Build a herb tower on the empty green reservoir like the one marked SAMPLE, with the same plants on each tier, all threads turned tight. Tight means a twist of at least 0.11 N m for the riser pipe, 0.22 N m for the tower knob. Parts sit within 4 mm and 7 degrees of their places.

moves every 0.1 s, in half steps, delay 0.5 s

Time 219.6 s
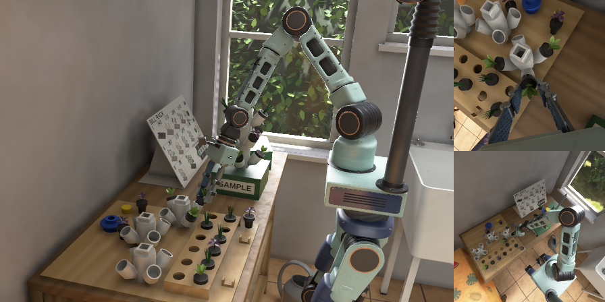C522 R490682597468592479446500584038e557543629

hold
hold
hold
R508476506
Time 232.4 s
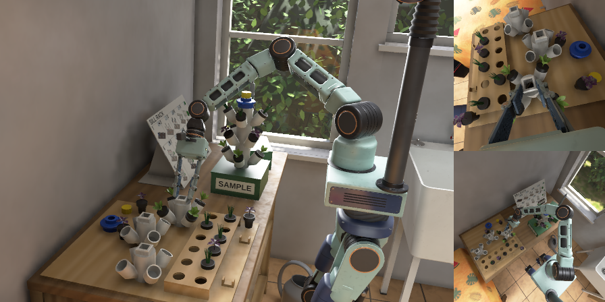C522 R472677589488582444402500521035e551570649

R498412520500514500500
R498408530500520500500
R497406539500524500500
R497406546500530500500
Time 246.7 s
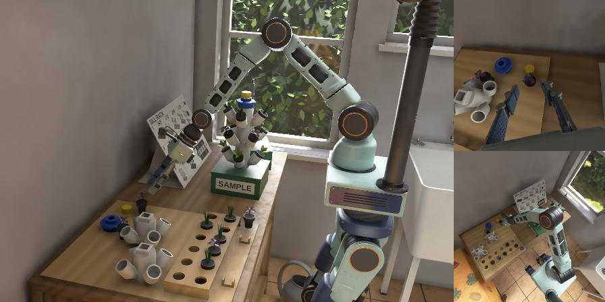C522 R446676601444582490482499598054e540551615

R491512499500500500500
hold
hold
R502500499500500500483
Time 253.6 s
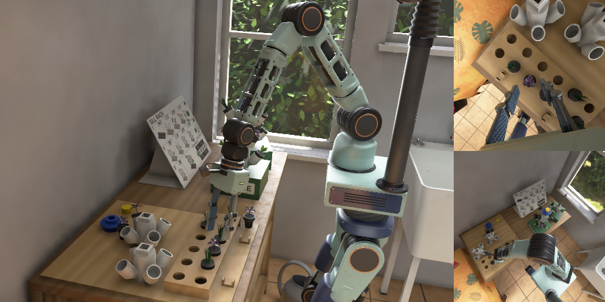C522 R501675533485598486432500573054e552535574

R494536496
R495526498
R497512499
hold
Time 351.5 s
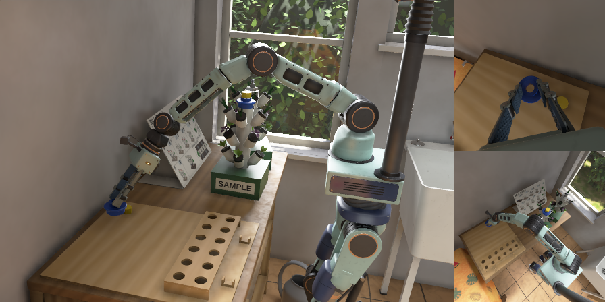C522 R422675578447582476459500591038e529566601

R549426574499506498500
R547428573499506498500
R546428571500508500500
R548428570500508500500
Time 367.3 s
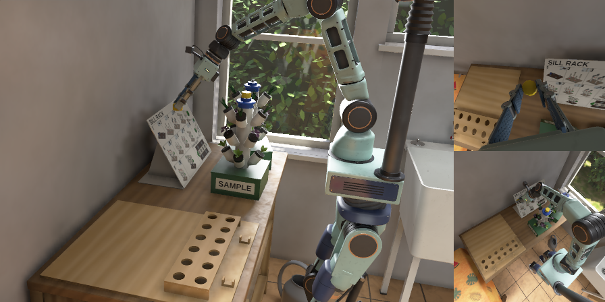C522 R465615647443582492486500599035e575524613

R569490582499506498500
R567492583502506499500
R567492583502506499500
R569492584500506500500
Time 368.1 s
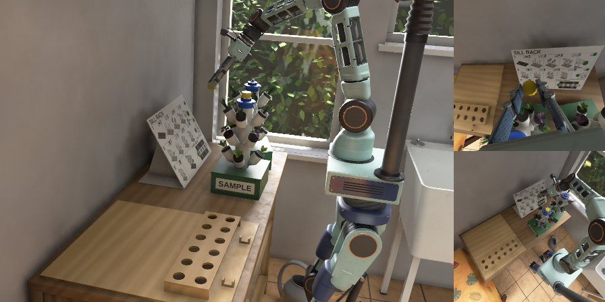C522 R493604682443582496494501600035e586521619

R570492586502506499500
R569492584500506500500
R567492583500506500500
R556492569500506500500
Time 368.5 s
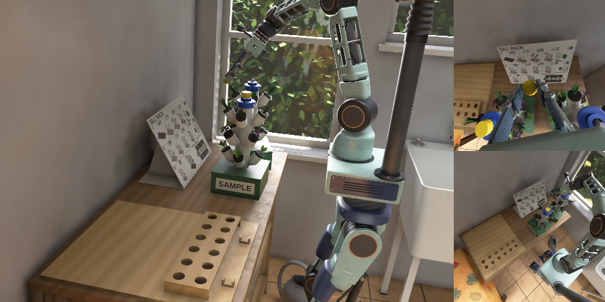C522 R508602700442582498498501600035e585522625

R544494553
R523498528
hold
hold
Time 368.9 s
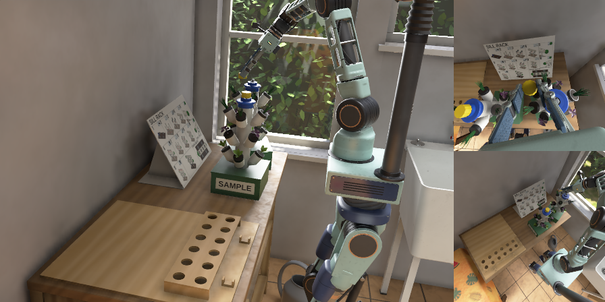C522 R524600719443582501502501600035e584525634

R499498498
hold
hold
hold
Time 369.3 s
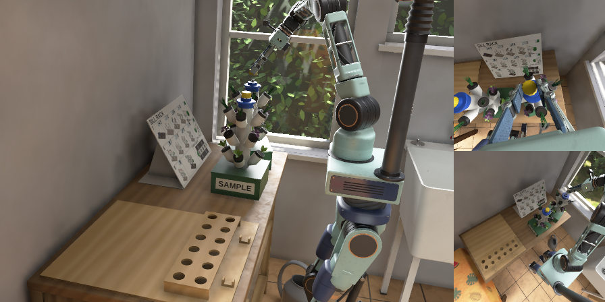C522 R533599730443582502504501600035e583529643

R500516500
R499530498502500499500
R497522499
hold
R500500500500500500500
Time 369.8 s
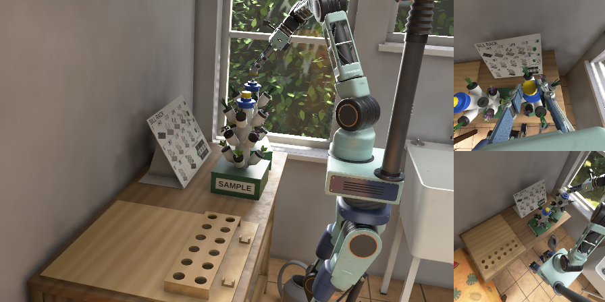C522 R533598730443582502504501600035e583529642

hold
hold
hold
hold
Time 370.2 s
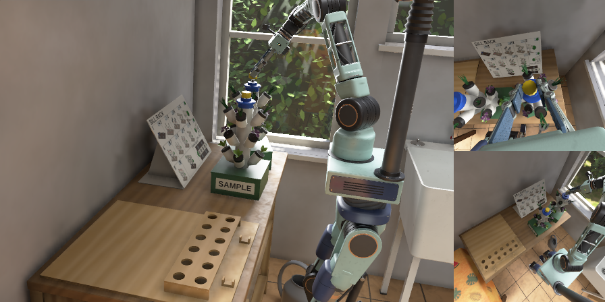C522 R533603730443582503504500600035e583529642

R502502499
R502506499
R500510500
R500512500
R500512500
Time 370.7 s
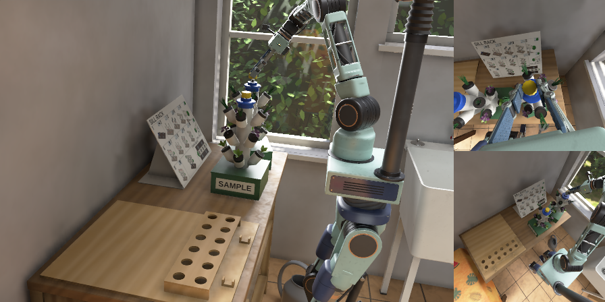C522 R533603730443582503504500600035e583529642

R500510500
R500508500
hold
R500500500
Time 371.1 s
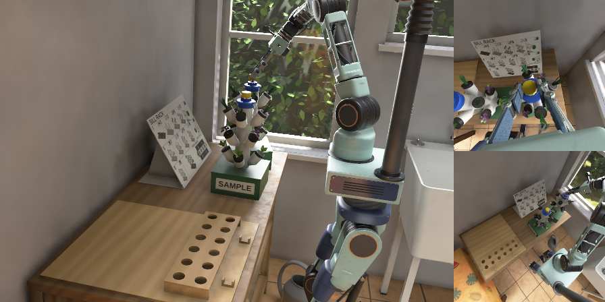C522 R533604730443582503504500600035e583529643

hold
hold
hold
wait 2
R500500500500500500513
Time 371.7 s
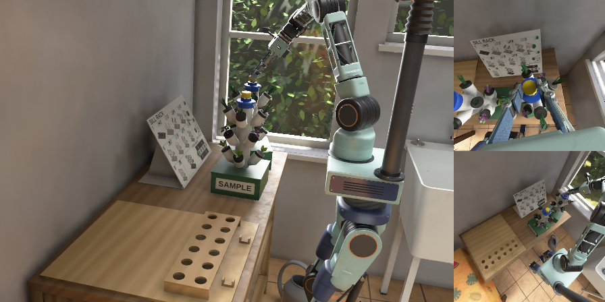C522 R533605730442582503504500600035e583529643

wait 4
R500500500500500494500
R497500499500500481500
R496502499498500471500
R496502499499500466500
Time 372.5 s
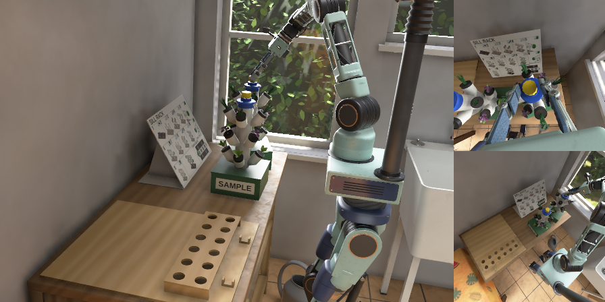C522 R533605730442582503504500600048e583529643

R496502501499500462500
R496502499498500463500
R496502499498500463500
R498502501498498463500
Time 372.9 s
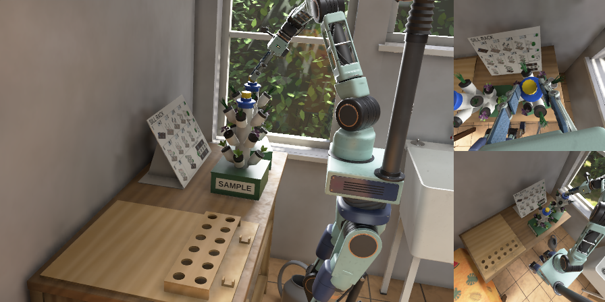C522 R533605730448585502504500600048e581530643

R498500501499498466500
R497502499499500473500
R497502499501500485500
R500500500500500494500
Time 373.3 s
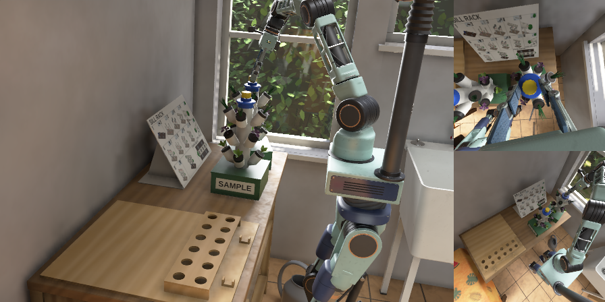C522 R532606730473596501504500600048e573534644

hold
hold
hold
hold
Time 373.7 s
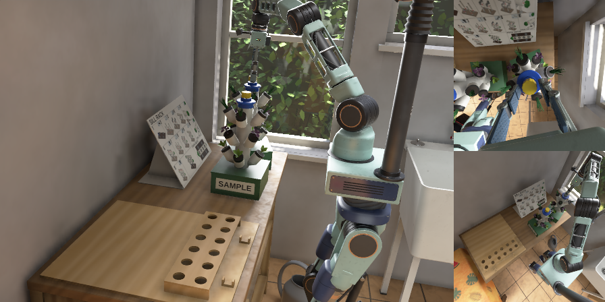C522 R532606730495600500504500600048e564541648

R501500502500500500460
R501500504500500500460
R501500502500500500460
R500500500500500500463
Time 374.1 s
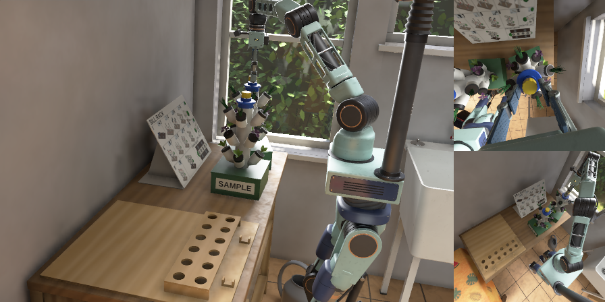C522 R532606730500600500504500600048e563542648

hold
hold
hold
hold
R500500500500542500500
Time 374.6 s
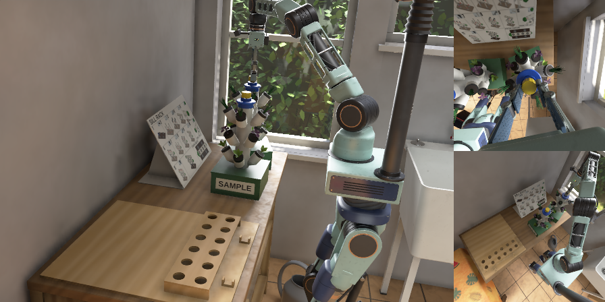C522 R532606730500600500504500600035e563542648

R500500500501586502500
R498500501501602502500e480510492
R498500501500604500500
R501500502500604500500
R501500502500604500500
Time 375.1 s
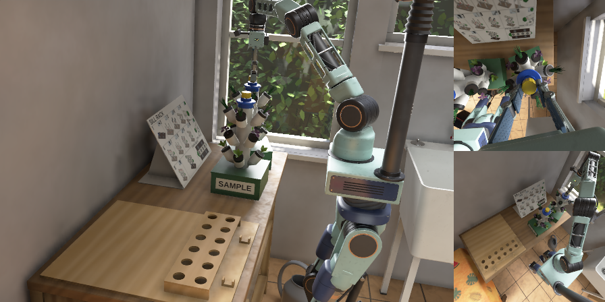C522 R532606730500600500504500600034e563542648

R501500502500606500500
R501500504500602500500
R503500503500602500500e480514496
R503500503500604500500
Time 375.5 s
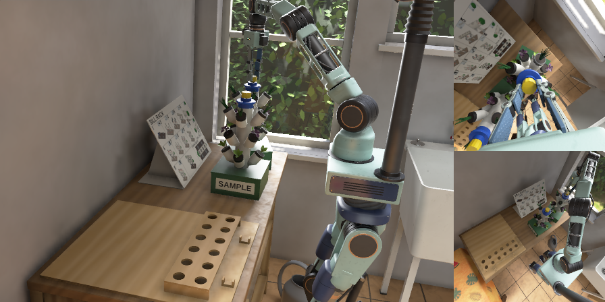C522 R532606730500600500574500567034e559544647

R503500503502604499500
R505500502502604499500
R505500502502606499500
R505500502500604500500e483518500
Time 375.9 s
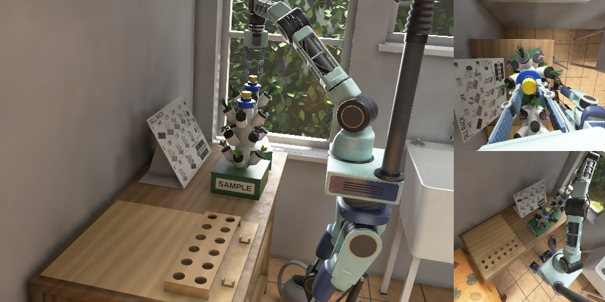C522 R532606730500600500600500495034e556546647

R507500502500604500500
R507500502502604499500
R507500502502604499500
R507500502500604500500
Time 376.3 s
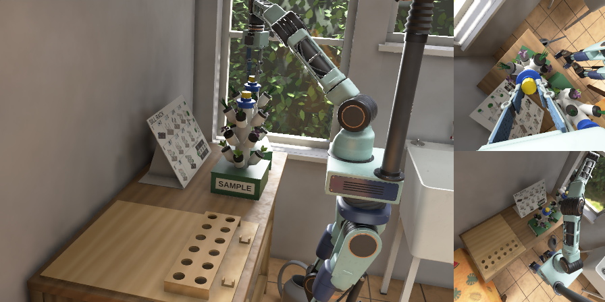C522 R531606730500600499574499433034e553549646

R506500500499606498500e487520498
R506500500499604498500
R506500498499604498500
R506500498499598498500
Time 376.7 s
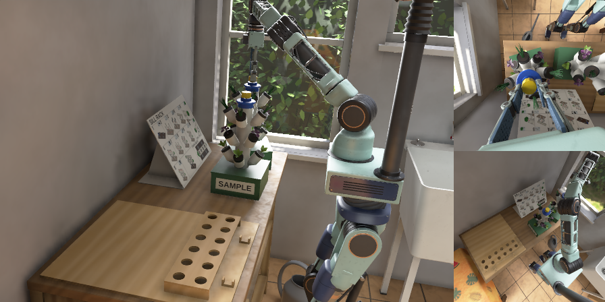C522 R531606730500600499506499400034e550552646

R506500498499562498500
hold
hold
hold
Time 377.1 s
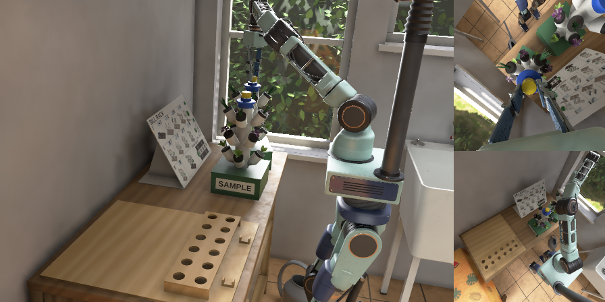C522 R531606730499600499427499432034e547556647

R502500499500500500500
hold
hold
hold
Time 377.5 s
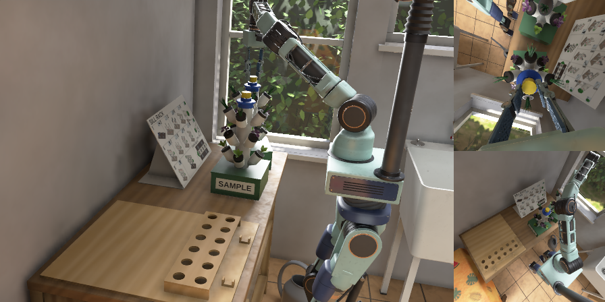C522 R531606731499600500407499463034e546557647

R502500499500500500513
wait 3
R500500500499482498500
R501500497499440498500
R504500499500406500500
R502500499500392500500e509486497
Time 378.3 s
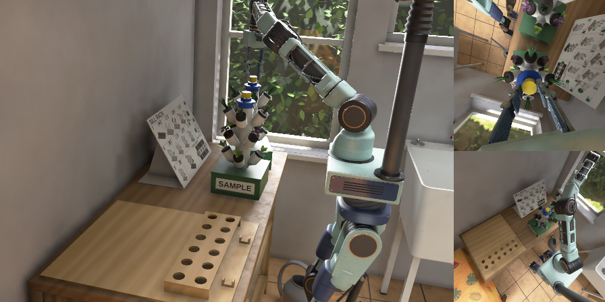C522 R532606730499600499407499463043e546557647

R500500500500390500500
R497500499500392500500
R500498500500390500500
R500500500500390500500e511488500
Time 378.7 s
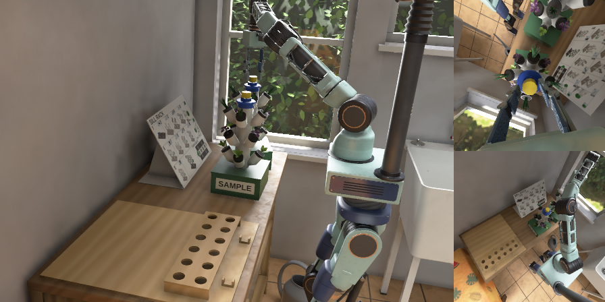C522 R532606730500600499416500446048e547556647

R500500500500392500500
R500502500500390500500
R500498500500390500500
R500498500500390500500
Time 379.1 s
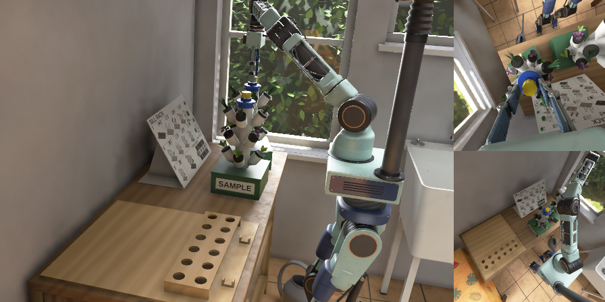C522 R532606730500600499482499402048e549553646

R500500500500390500500e513490500
R500500500500392500500
R500500500502390499500
R500500500500390500500
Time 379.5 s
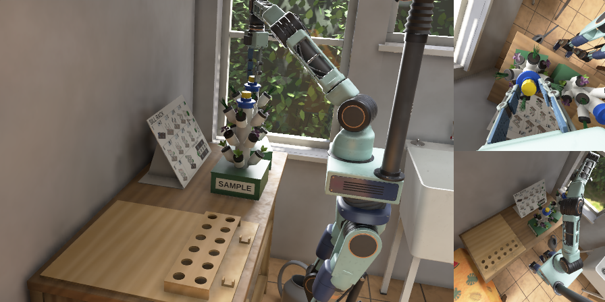C522 R532606730500600500560499420048e552549646

R500500500500392500500
R498500501500390500500
R500500500500390500500e514492504
R500498500500392500500
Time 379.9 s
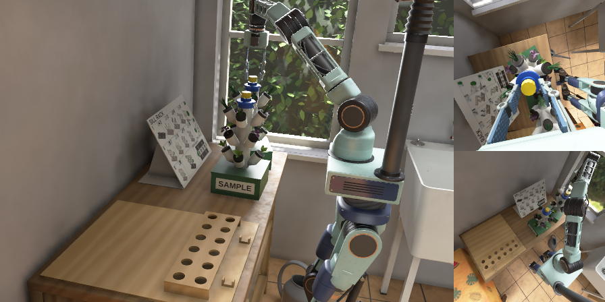C522 R532606730500600500599500489048e556547647

R500500500500392500500
R500500500500390500500
R500500500502390499500
R500500500502390499500
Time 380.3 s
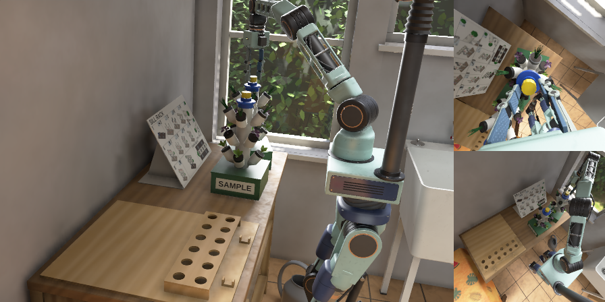C522 R532606730500600500575500566048e560544647

R499500498500392500500e511498507
R500500500500390500500
R500500500500392500500
R500500500500392500500
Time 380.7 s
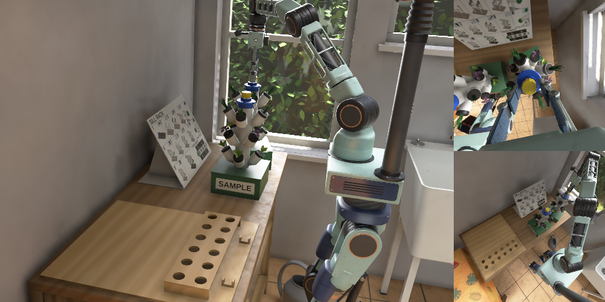C522 R532606730500600500503500600048e564542649

R500500500500408500500
R500500500500450500500
hold
hold
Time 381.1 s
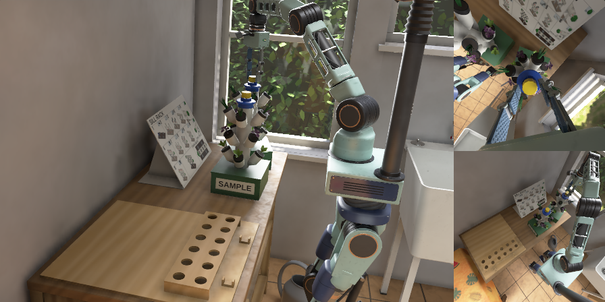C522 R532606730500600500428500569048e567541650

hold
hold
R499500503
R498500505500500500460
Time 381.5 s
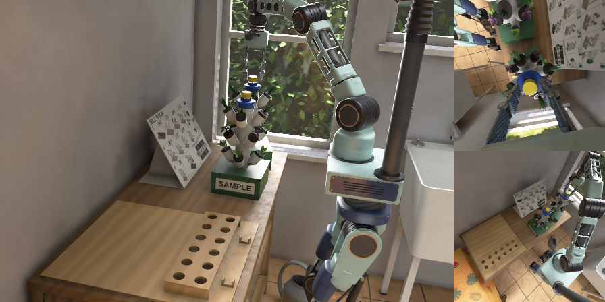C522 R532606730500600499401500514048e570540652

R499500503500500500460
R500500500500500500460
R500500500500500500462
hold
hold
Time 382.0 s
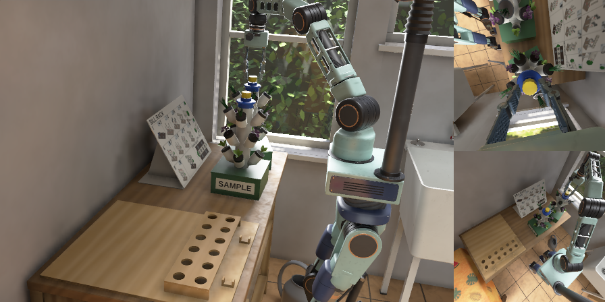C522 R532606730500600499401500514048e570540652

hold
hold
R500500500500546500500
R500500500500592500500
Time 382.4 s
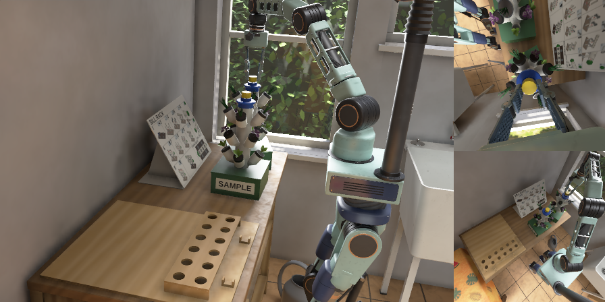C522 R532606731500600499401500514035e570541652

R500500500500608500500
R500500500500608500500e478506491
R498500501500610500500
R498500501499610498500
R498500501500610500500
R499500503500610500500
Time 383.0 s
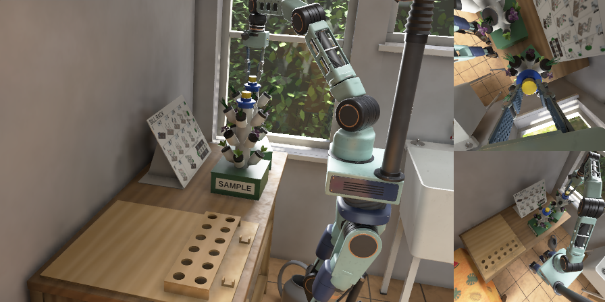C522 R532606731500600499411500546034e569541652

R497500503500610500500
R497500503500608500500
R498500505500608500500e478514499
R498500505500610500500
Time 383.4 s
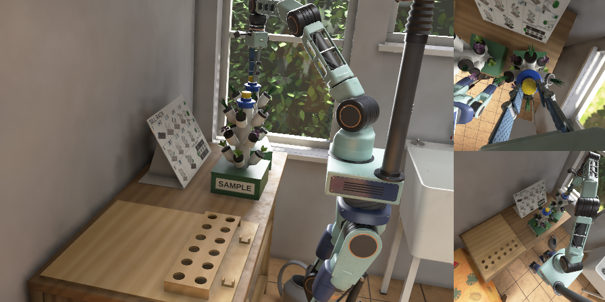C522 R532606730500600500472500596034e565542650

R499500504500610500500
R500500506501610502500
R500500506501608502500e482512498
R500500506500610500500
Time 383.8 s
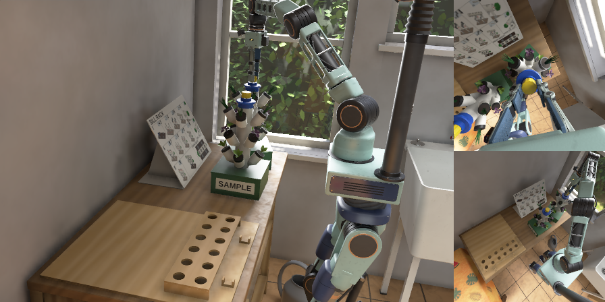C522 R532607730500600500552500585034e562543648

R500500506502612499500
R502500506502610499500
R502500506502608499500
R504500505502610499500e482516496
